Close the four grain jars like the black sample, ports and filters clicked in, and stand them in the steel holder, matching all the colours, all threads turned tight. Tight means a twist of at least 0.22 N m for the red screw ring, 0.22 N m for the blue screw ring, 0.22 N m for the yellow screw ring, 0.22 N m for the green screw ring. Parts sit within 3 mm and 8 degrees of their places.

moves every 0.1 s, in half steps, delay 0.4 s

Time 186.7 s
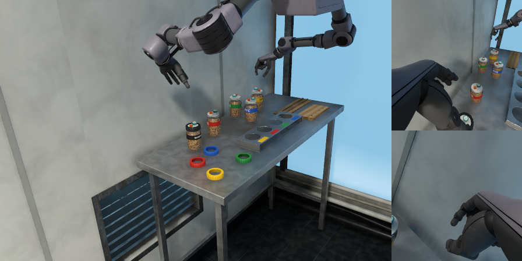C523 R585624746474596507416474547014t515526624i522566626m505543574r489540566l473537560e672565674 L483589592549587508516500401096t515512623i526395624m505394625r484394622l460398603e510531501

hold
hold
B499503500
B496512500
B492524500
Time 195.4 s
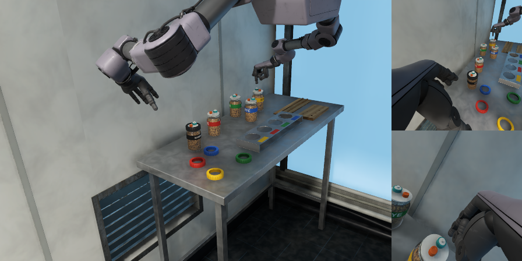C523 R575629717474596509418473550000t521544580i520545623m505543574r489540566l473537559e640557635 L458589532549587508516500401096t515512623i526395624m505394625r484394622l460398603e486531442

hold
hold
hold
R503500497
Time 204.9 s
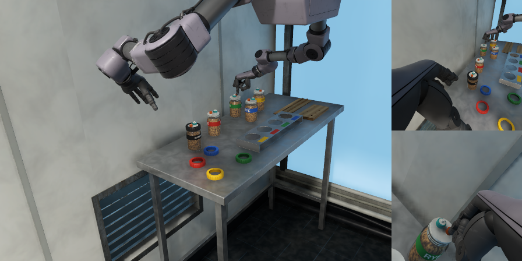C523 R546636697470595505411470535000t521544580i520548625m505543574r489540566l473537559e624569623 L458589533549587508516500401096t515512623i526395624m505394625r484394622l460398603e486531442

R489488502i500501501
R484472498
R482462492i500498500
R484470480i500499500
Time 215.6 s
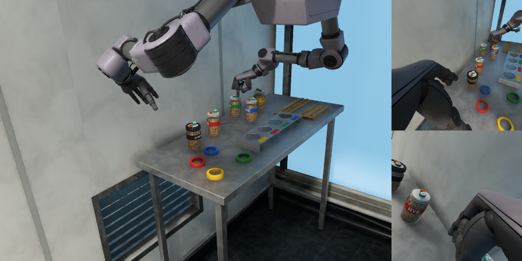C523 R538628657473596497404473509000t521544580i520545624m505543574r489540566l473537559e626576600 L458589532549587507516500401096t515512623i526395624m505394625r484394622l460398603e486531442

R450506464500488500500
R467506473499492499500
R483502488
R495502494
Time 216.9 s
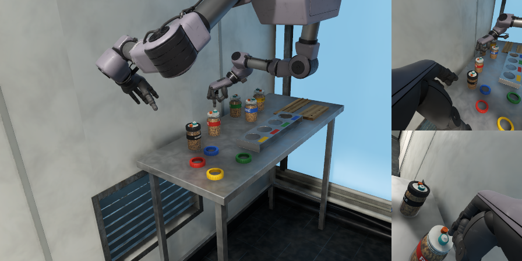C523 R513632638474596490405473486000t521544580i520545624m505543574r489540566l473537559e601579591 L458589532549587508516500401096t515512623i526395624m505394625r484394622l460398603e486531442

R509520492
R512524492i500502501
R513528491
R513534488i500503501
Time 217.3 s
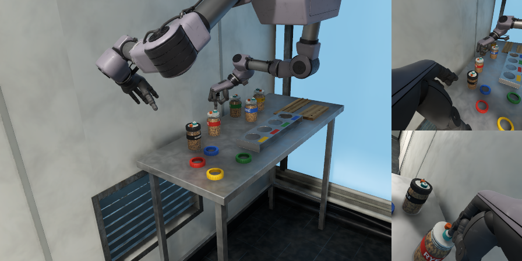C523 R514634638474596490405473486000t521544580i520545624m505543574r489540566l473537559e603579590 L458589533549587508516500401096t515512623i526395624m505394625r484394622l460398603e486531442

R515536486
hold
Ri500503501
hold
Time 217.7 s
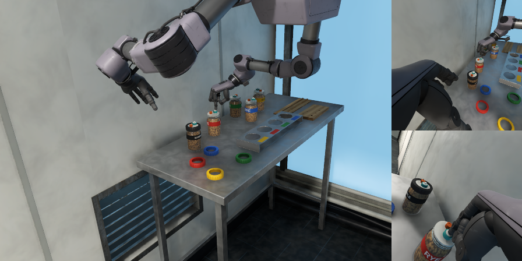C523 R514634638473596490405471486000t521544580i520547625m505543574r489540566l473537559e604579590 L458589533549587508516500401096t515512623i526395624m505394625r484394622l460398603e486531442

hold
hold
hold
hold
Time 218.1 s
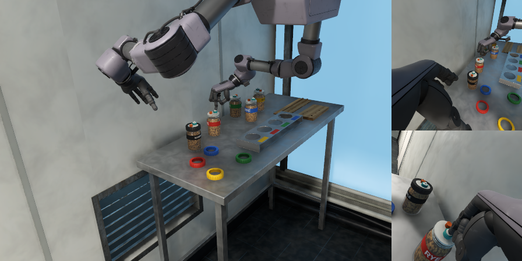C523 R514634638472596490405471486000t521544580i520548625m505543574r489540566l473537559e604579590 L458589533549587508516500401096t515512623i526395624m505394625r484394622l460398603e486531442

hold
hold
hold
hold
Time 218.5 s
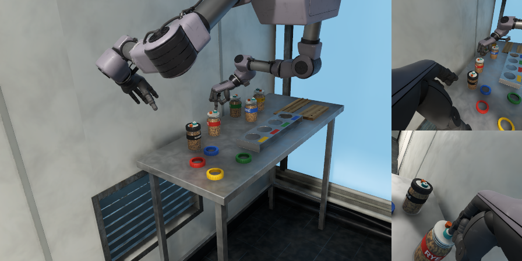C523 R515634638472596490405471486000t521544580i520548625m505543574r489540566l473537559e604579590 L458589533549587508516500401096t515512623i526395624m505394625r484394622l460398603e486531442

R510536488i500501500
hold
hold
hold
Ri500503501
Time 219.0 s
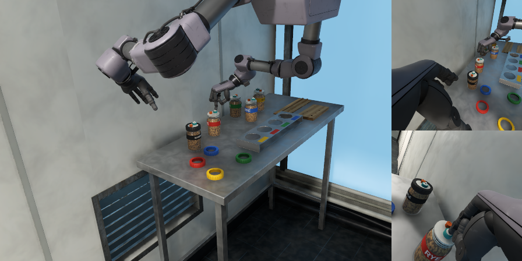C523 R515634638472596490405471486000t521544580i520548625m505543574r489540566l473537559e604579590 L458589533549587508516500401096t515512623i526395624m505394625r484394622l460398603e486531442

hold
Ri500504501
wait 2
Ri500504501
Ri500505501
hold
Ri500506501
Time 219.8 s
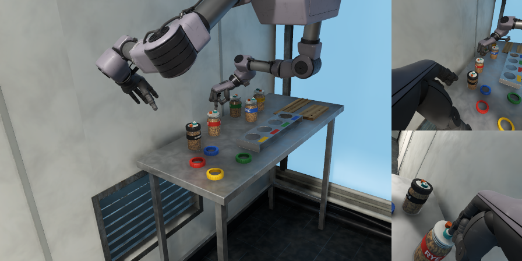C523 R514634638472595490405471486000t521544580i520548625m505543574r489540566l473537559e604579590 L458589533549587508516500401096t515512623i526395624m505394625r484394622l460398603e486531442

R502502496500500500500
R502506496500500497500i501506502
R496512498500498494500
R491506503i500505501
R491492503i500503500
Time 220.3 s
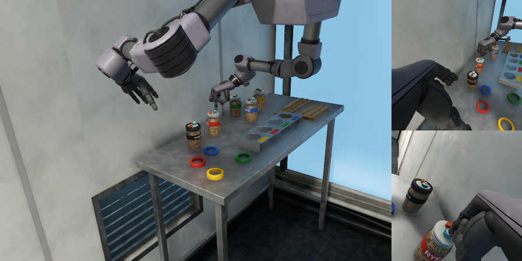C523 R515634638472596490405471486000t521544580i521549625m505543574r489540566l473537559e605579590 L458589533549587508516500401096t515512623i526395624m505394625r484394622l460398603e486531442

R493478501500498500500i500501500
R491466503501492501500i500500499
R486478500500484500500i500499500
R473500495500480500500
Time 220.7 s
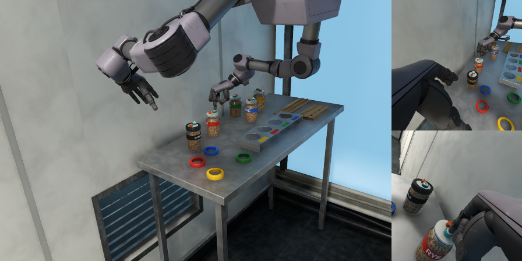C523 R514634638474596490405473485000t521544580i521551626m505543574r489540566l473537559e602579591 L458589532549587508516500401096t515512623i526395624m505394625r484394622l460398603e486531442

R470514495500482500500
R475520494500486500500i500499500
R486518497500490500500
R493510498i500499500
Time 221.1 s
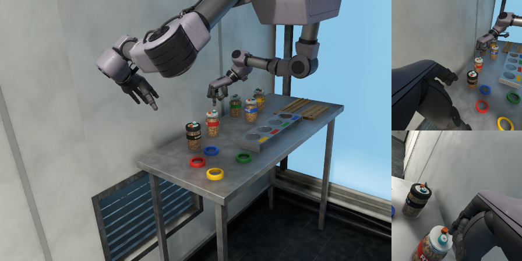C523 R511629638475596488406473478000t521544580i520547625m505543574r489540566l473537559e598579594 L458589532549587508516500401096t515512623i526395624m505394625r484394622l460398603e486531442

R499504501
hold
hold
R497500500
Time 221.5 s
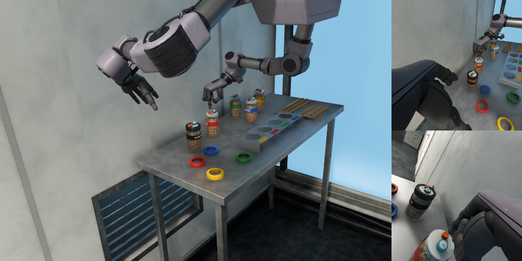C523 R507633637476596486409473469000t521544580i520546624m505543574r489540566l473537559e593578596 L458589532549587508516500401096t515512623i526395624m505394625r484394622l460398603e486531442

R494500500
R493500498
R494502500
hold
hold
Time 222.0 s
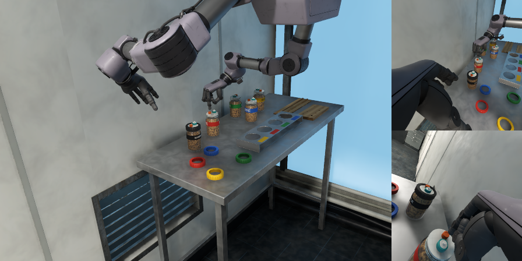C523 R506633637476596486409473469000t521544580i520547624m505543574r489540566l473537559e593577596 L458589532549587508516500401096t515512623i526395624m505394625r484394622l460398603e486531442

hold
hold
R504508496
R507516493
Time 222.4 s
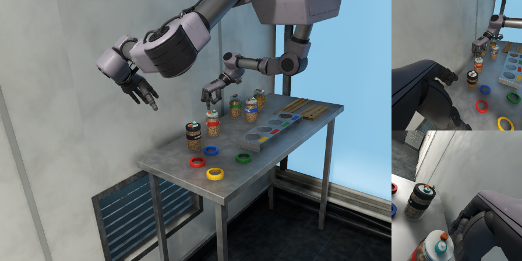C523 R505633637476596486409473469000t521544580i520547624m505543574r489540566l473537559e592577597 L458589532549587508516500401096t515512623i526395624m505394625r484394622l460398603e486531442

R510520493
R507516496
R507514496
R509520495
R510524493
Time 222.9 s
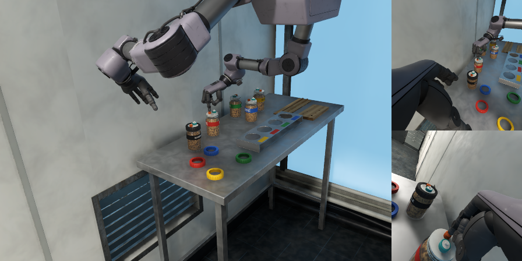C523 R507635636476596486409472469000t521544580i520547625m505543574r489540566l473537559e593578596 L458589532549587508516500401096t515512623i526395624m505394625r484394622l460398603e486531442

R514528492
R516532491
R517538489
R517542486i500498499
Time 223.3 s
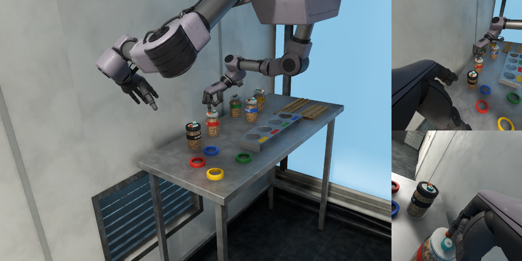C523 R507636636475596486409471469000t521544580i520548625m505543574r489540566l473537559e594578596 L458589533549587508516500401096t515512623i526395624m505394625r484394622l460398603e486531442

R519544485
R519546485i500497499
R520548484i500499500
Ri500498499
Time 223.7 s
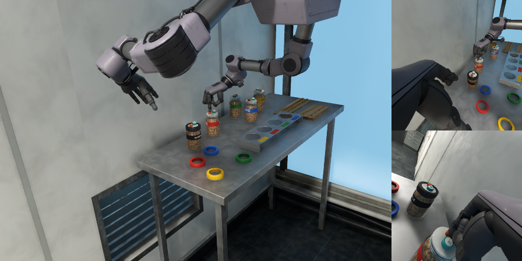C523 R507636636473595486410470469000t521544580i521549625m505543574r489540566l473537559e595578596 L458589533549587508516500401096t515512623i526395624m505394625r484394622l460398603e486531442

Ri500496498
Ri500497499
Ri500498499
R519544485
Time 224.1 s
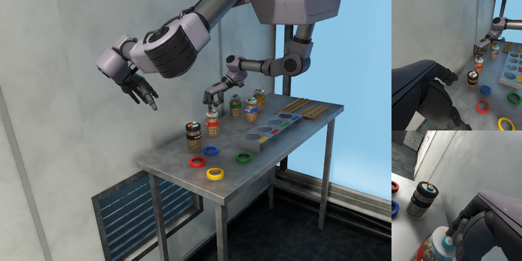C523 R508636636473595486410470470000t521544580i521550625m505543574r489540566l473537559e595578596 L458589533549587508516500401096t515512623i526395624m505394625r484394622l460398603e486531442

R512534489
R504520493
R499504499
R497488503
R501474507i500499500
